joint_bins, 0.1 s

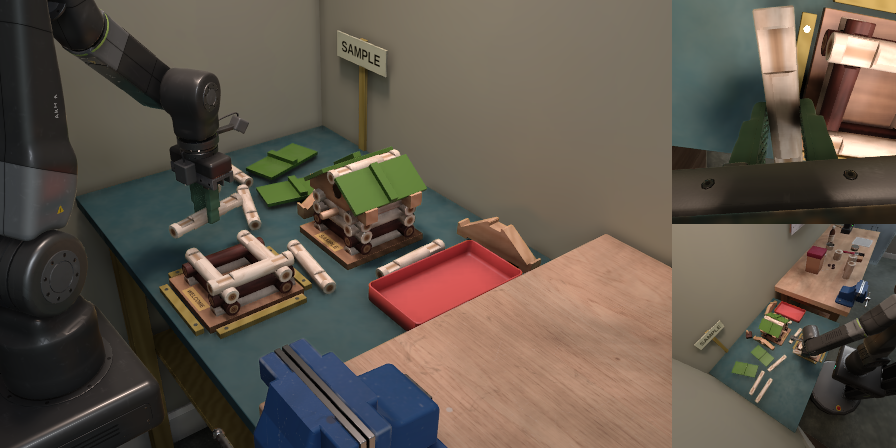R joints -29 22 111 0 47 18, 391 113 102, 0 1 -100, 19 -98 -1, 25. Torso joints 447. Base. Camera -93 -884 743, 52 67 -52, 79 -62 -1

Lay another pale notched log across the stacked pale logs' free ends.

137 125 131 129 128 132 1 128 128 128 128
